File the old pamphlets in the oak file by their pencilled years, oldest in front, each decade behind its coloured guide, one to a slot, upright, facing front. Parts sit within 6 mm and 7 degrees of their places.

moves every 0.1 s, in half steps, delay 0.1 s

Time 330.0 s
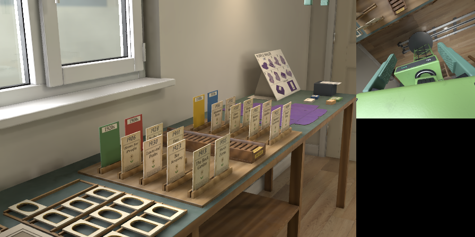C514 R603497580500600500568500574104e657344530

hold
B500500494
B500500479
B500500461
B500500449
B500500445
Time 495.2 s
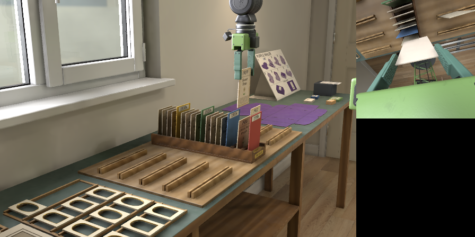C514 R550555600500600501556499583089e577381582

R482496479
hold
R500500500
hold
hold
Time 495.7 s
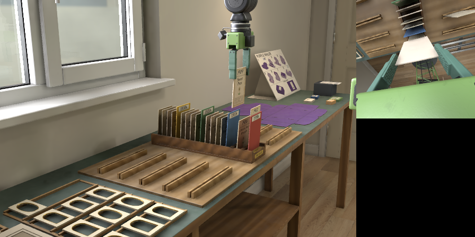C514 R548555597500600500556500583089e576381580

hold
R499524503
R499550503
R497572503
R501580502
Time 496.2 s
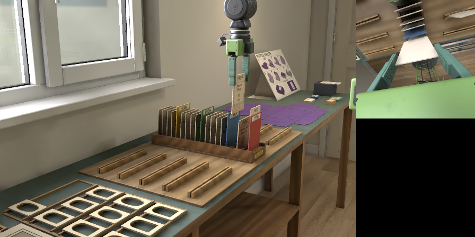C514 R547562598500600500556500583089e571385583

R500570500
R498554501
R502544499
R500546500
R498554501
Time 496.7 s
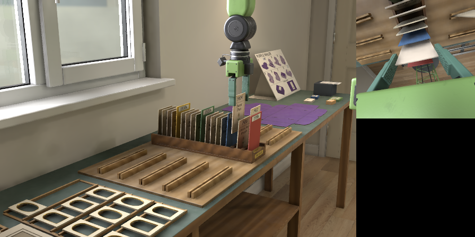C514 R547580598500600500556500583089e556402592

R500556500
R501552502
R500546500
R500538500
R500530500
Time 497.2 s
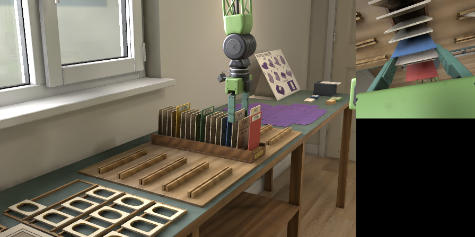C514 R547594598500600500556500583089e547415598

R500524500
R500518500
R500510500
hold
hold
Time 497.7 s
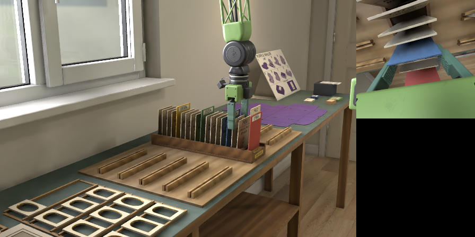C514 R547598598500600500556500583089e545419599

hold
hold
R500502500500500500515
hold
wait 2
R500486500
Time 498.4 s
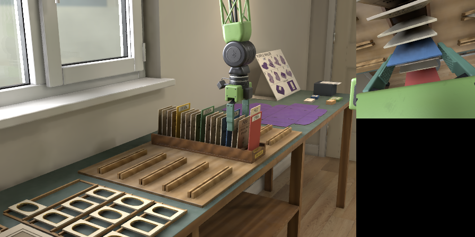C514 R547598598500600500556500583104e545419599

R500464500
R503440501
R504420505
R508426518
R519450538
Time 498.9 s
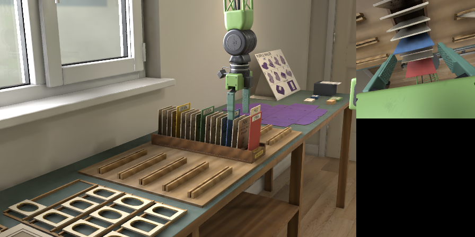C514 R548586599500600500556500583104e553407595

R523474551
R529486561
R537494573
R542504584
R542510586
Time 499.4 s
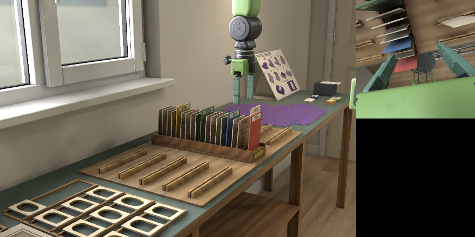C514 R556578616500600500556500583104e569400608

R540514585
R540518585
R538522582
R535526574
R528528560
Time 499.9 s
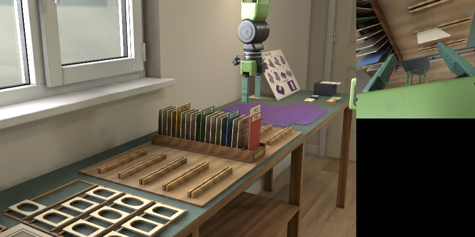C514 R566582636500600500556500583104e578405622

R521526543
R511518526
R505508511
hold
hold
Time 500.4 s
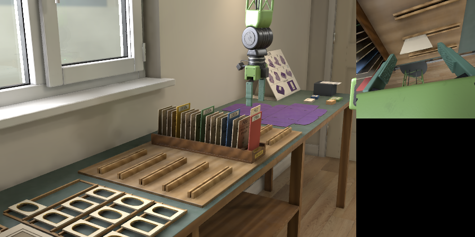C514 R571588647500600500556500583104e582410632

hold
hold
R500530500
R500558500
R498560501
